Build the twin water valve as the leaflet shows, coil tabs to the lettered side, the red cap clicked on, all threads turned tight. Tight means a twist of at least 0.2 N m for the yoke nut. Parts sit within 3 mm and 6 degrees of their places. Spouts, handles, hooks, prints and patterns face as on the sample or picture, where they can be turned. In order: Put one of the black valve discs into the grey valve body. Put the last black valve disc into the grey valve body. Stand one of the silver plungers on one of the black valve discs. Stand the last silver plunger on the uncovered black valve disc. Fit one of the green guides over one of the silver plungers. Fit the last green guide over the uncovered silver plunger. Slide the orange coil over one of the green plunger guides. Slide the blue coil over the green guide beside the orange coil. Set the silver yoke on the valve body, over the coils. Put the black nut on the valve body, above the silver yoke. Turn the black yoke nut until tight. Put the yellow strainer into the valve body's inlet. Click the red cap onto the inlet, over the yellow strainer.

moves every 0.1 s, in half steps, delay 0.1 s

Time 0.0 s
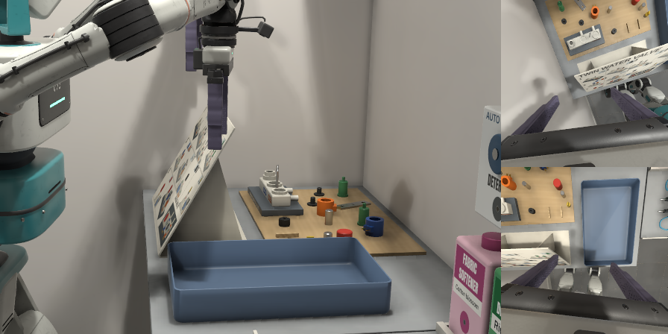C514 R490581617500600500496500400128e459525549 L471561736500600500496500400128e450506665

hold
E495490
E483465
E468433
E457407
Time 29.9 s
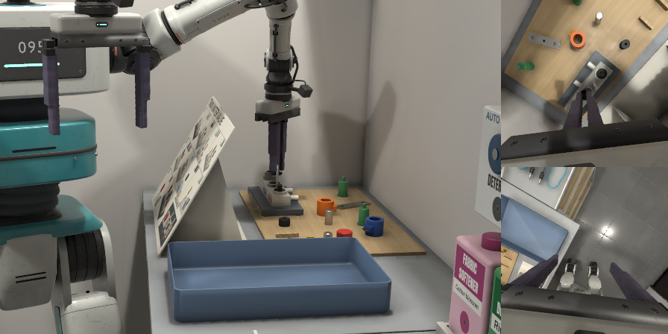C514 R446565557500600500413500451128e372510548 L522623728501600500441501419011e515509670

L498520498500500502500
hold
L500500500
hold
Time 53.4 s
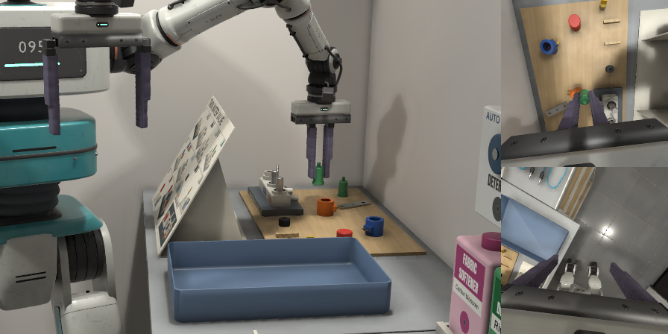C514 R446565557500600500413500451128e372510548 L543618702501600500402501479023e511507649

L420472539e481464517
L440488530e491480517
L461506520e499494516
L481520511e507504514
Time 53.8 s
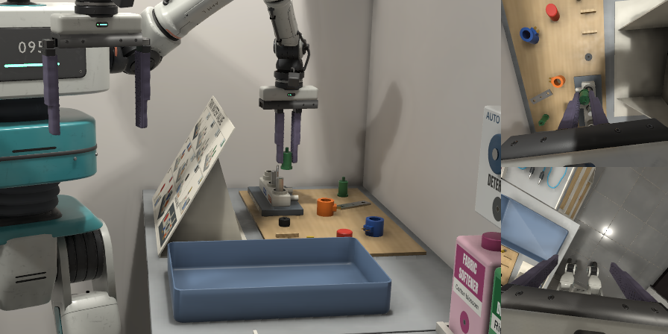C514 R446565557500600500413500451128e372510548 L526613710501600499402500479023e508499653

L494528502e509508513
L502518500
L502506500
hold
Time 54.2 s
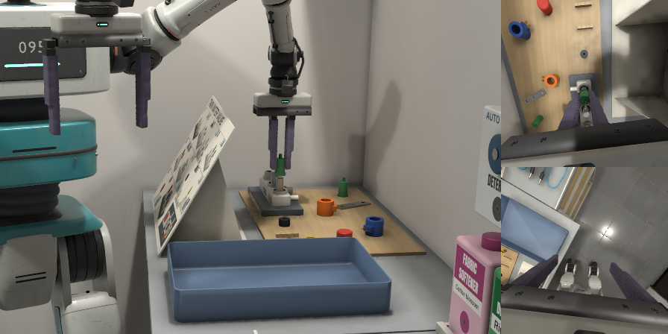C514 R446565557500600500413500451128e372510548 L524617711500600500402500479023e509500656

hold
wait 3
L500504500
L502510498
L502520498
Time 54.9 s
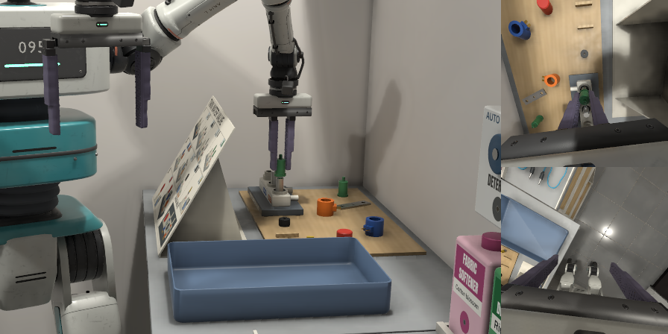C514 R446565557500600500413500451128e372510548 L524618711500600500402500479023e509501657

L500528500
L500532502
L500532500
L500524500
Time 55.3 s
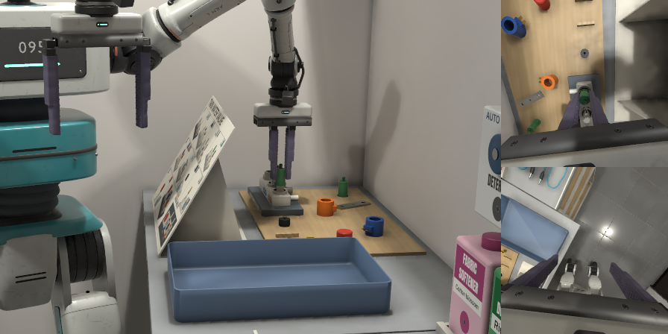C514 R446565557500600500413500451128e372510548 L524624711500600500402500479023e511503659

L500516500
L500508500
hold
hold
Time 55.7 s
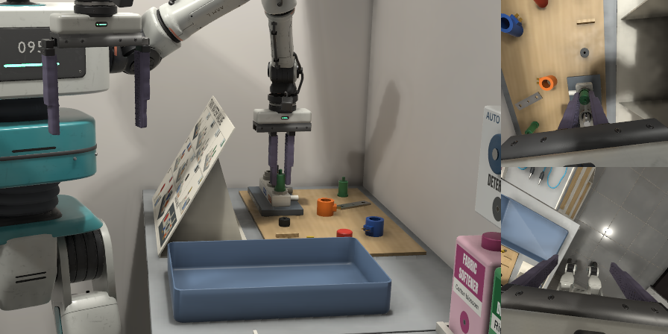C514 R446565557500600500413500451128e372510548 L524626711500600500402500479023e512504661

L500502500
L500498502
L500496502
hold
L500500500
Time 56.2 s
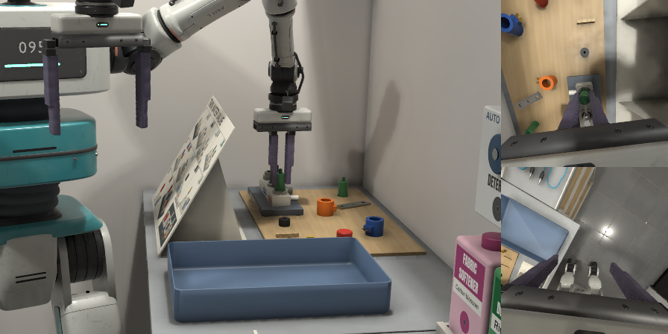C514 R446565557500600500413500451128e372510548 L524626711500600500402500479023e512504661

L500504500
L500506500
L500506500
hold
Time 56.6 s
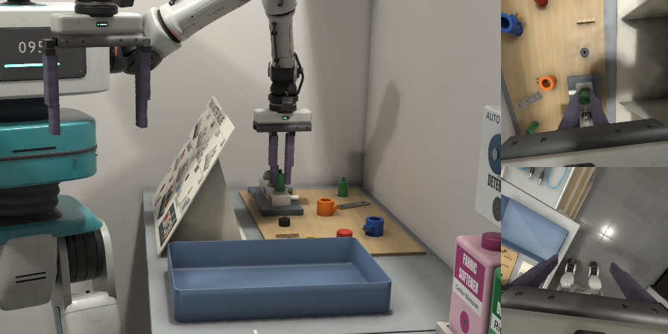C514 R446565557500600500413500451128e372510548 L524626711500600500402500479023e512504661

hold
L500502500500498500500
L500498500
L498496500
L498498500
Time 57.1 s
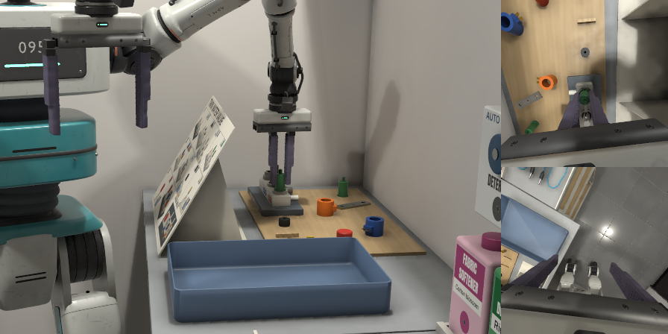C514 R446565557500600500413500451128e372510548 L524626711500600500402500478023e512504661

L500502500
L500504500
L500504500
L500506500
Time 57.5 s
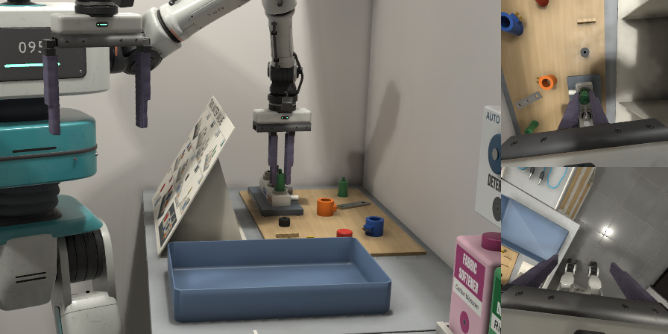C514 R446565557500600500413500451128e372510548 L524626711500600500402500478023e512504661

hold
hold
hold
L500502500
L500498500
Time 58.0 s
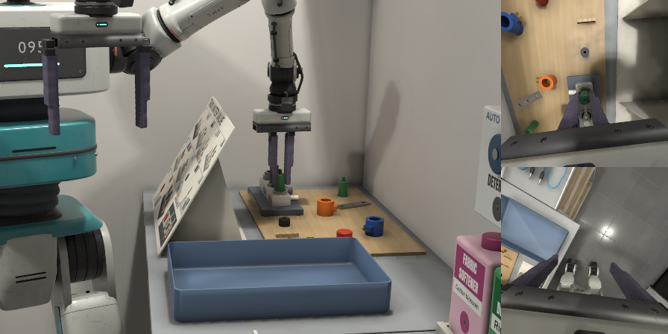C514 R446565557500600500413500451128e372510548 L524626711500600500402500478023e512504661

hold
hold
hold
L500502500
L500506500
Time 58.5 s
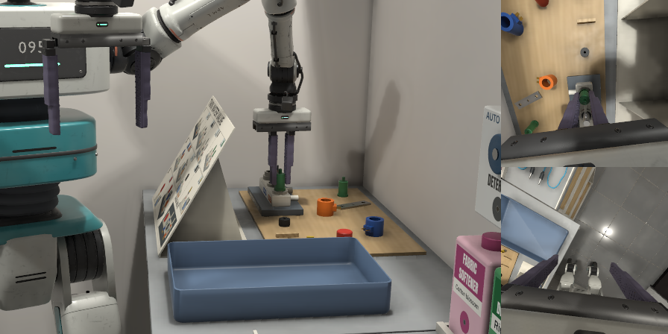C514 R446565557500600500413500451128e372510548 L524626711500600500402500478023e512504661

L500506500
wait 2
L500504500
L500502500
L500500498
L500502498
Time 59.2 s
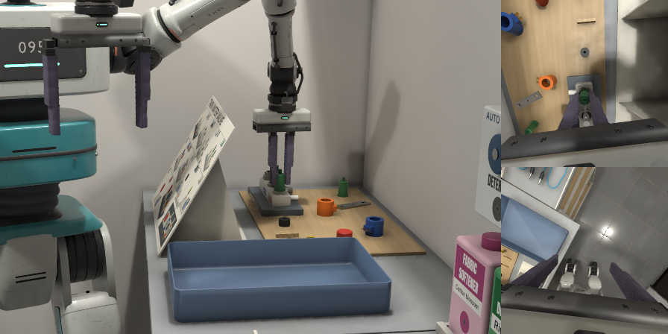C514 R446565557500600500413500451128e372510548 L524626711500600500402500478023e512504661

L500504498
L500504500
L500504500
hold
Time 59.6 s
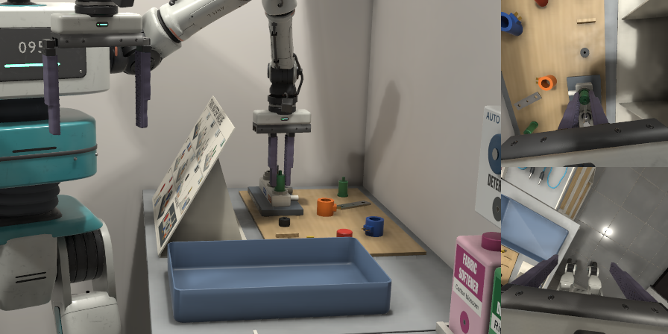C514 R446565557500600500413500451128e372510548 L524627711500600500402500478023e512504661

hold
L500500500500500500510
L500500500500500500509
hold
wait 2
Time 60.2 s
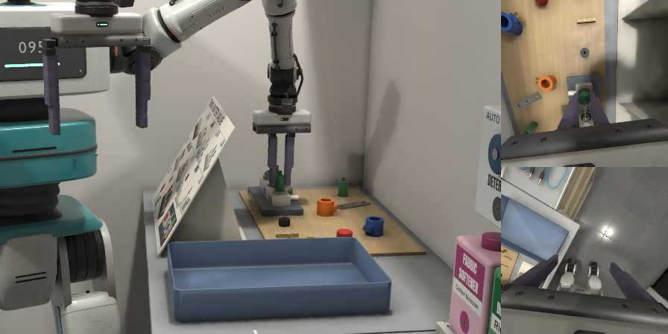C514 R446565557500600500413500451128e372510548 L524627711500600500402500478032e512504661

hold
L500494500
L500480500
L500458500500500500508
L502432500
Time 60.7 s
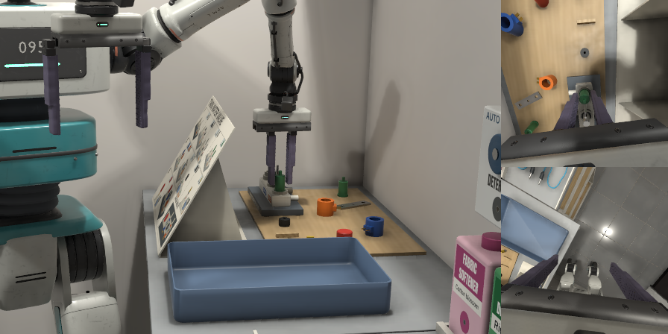C514 R446565557500600500413500451128e372510548 L524625711500600500402500478032e512504660

L508424508500502500500
L521438519
L542466536500504500500
L561496554500506502500
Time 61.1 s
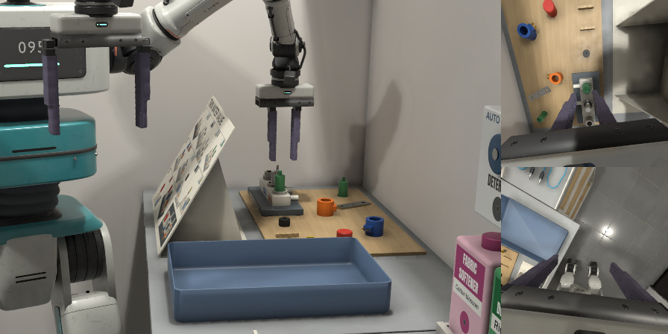C514 R446565557500600500413500451128e372510548 L526611713501600500402501479040e508499654

L572514566500506502500
L578520567500506500500
L578520567500508498500
L578520567500508498500
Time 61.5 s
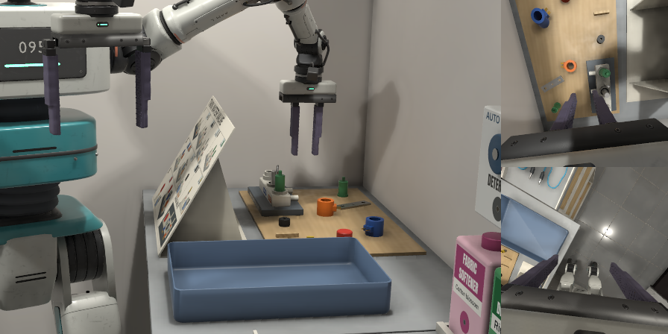C514 R446565557500600500413500451128e372510548 L541612726499600500401499483040e515508665

L578522567500506498500
L580526567500506498500
L572536560
L555554547502504498500
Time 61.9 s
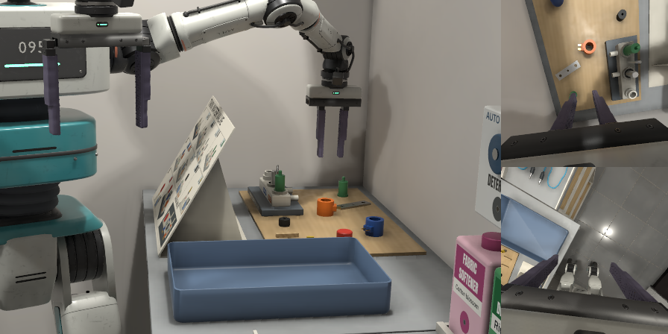C514 R446565557500600500413500451128e372510548 L556616739499600500401499488040e519523683

L534556530502502496500
L517544513
L508526502
L504510500
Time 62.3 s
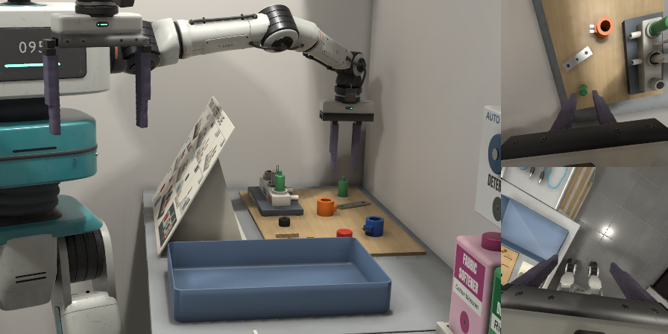C514 R446565557500600500413500451128e372510548 L566626748499600500401499490040e518535695

hold
hold
hold
hold
L500512500
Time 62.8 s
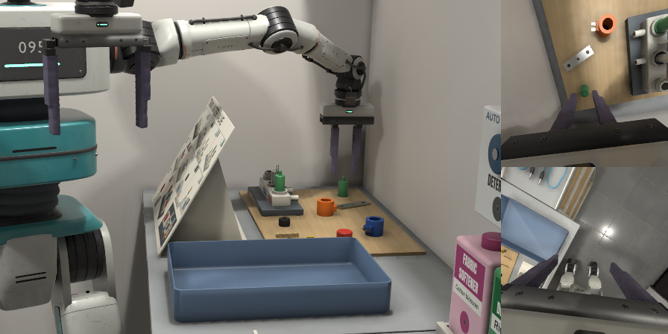C514 R446565557500600500413500451128e372510548 L566628748500600500401500490040e518535696

L500526500
L500536502
L500542502
L500538502
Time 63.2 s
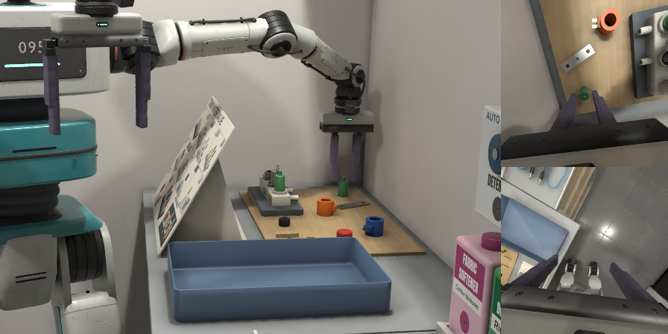C514 R446565557500600500413500451128e372510548 L566634748500600500401500490040e518538698

L498530500
L500514500
L500504500
hold
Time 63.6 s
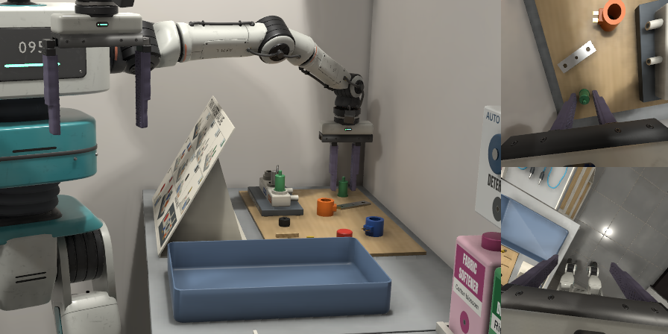C514 R446565557500600500413500451128e372510548 L566640748500600500401500490040e517541701

L500500500500500500461
hold
hold
hold
hold
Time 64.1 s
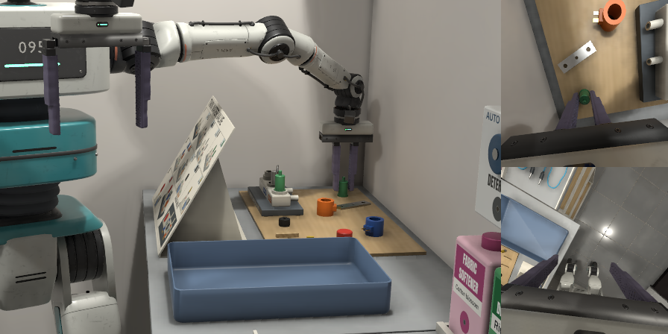C514 R446565557500600500413500451128e372510548 L566640748500600500401500490028e517541701

hold
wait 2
L500486500
L498470498
L485448491498502502500
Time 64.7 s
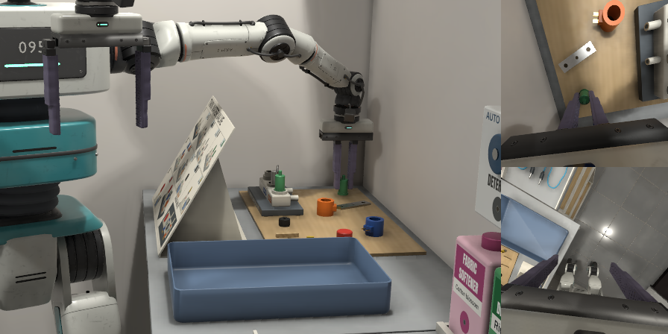C514 R446565557500600500413500451128e372510548 L566637748500600500401500490023e517540700

L471430486500506502500
L451430477500512500500e508422435
L430440468500520500500e498412434
L414456463500526502500e492420438
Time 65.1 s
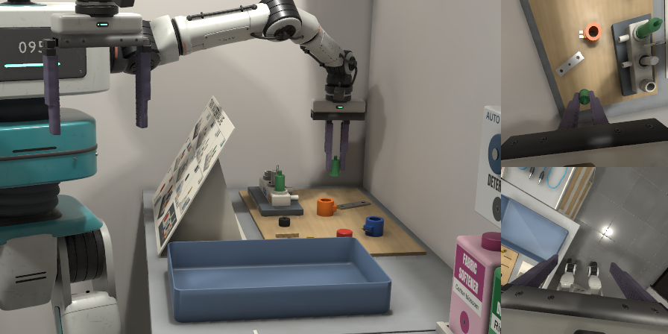C514 R446565557500600500413500451128e372510548 L558624744501600500400501497023e519528689

L407468459500530504500
L407474457498532504500
L407474457498532502500
L409476459500530502500
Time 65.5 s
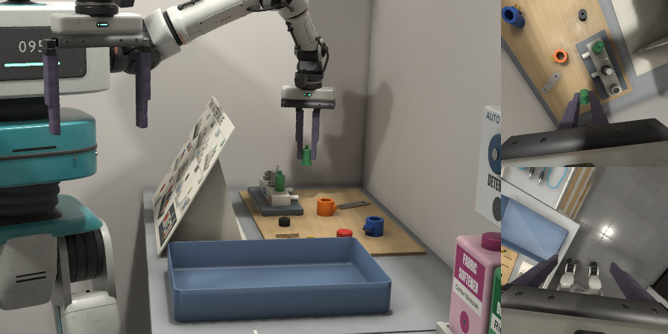C514 R446565557500600500413500451128e372509548 L539616735501600500402501519023e516511676

L418480461500528504500
L438496470498520504500
L459512480498510502500
L479524491
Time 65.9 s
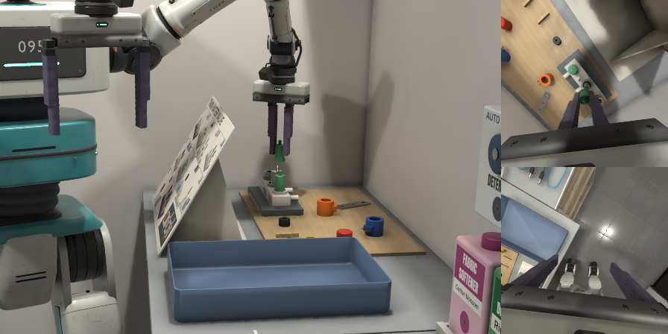C514 R446565557500600500413500451128e372509548 L523613728500600500407500536023e510500670

L494528498500502502500
L498520500
hold
hold
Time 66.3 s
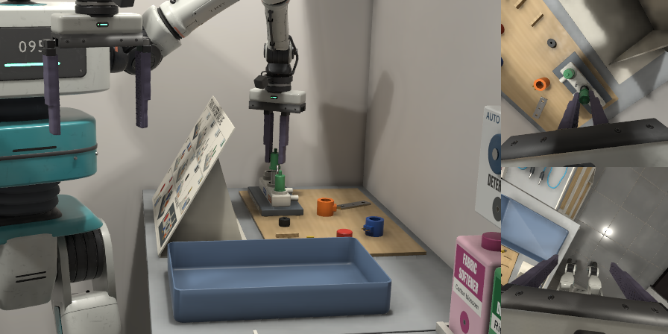C514 R446565557500600500413500451128e372509548 L521617727499600500407500537023e511501671

hold
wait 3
L502504498500500498500
L502510498
L500520500
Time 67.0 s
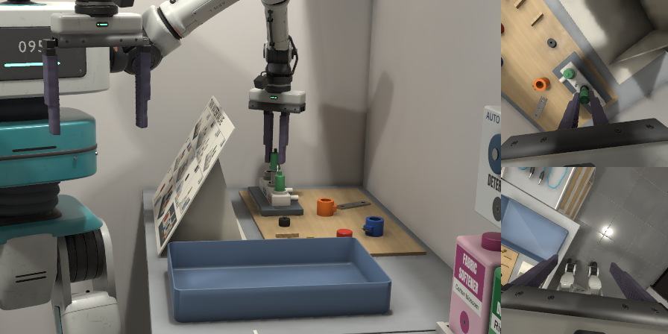C514 R446565557500600500413500451128e372509548 L522618727500600500407500537023e511501672

L500528500
L500532500
L500530500
L502524500
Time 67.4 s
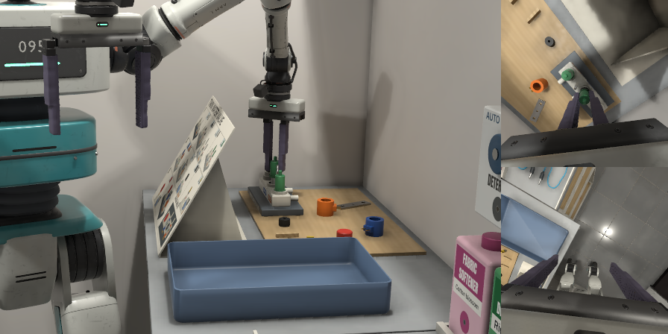C514 R446565557500600500413500451128e372509548 L521623727500600500407500537023e512503674

L500516500
L500508500
hold
hold
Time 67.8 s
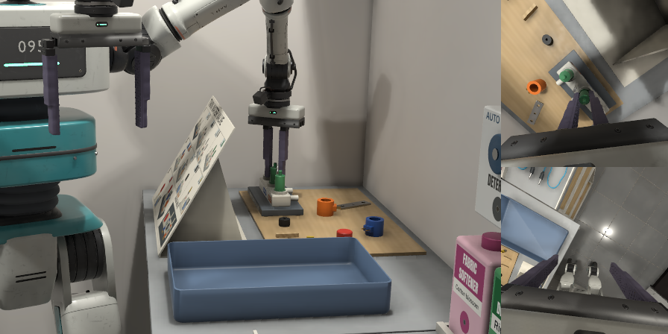C514 R446565557500600500413500451128e372509548 L522626727501600500407501537023e512504676

L500504500
L500502500
hold
L498502502
L498504502
L498506500
hold
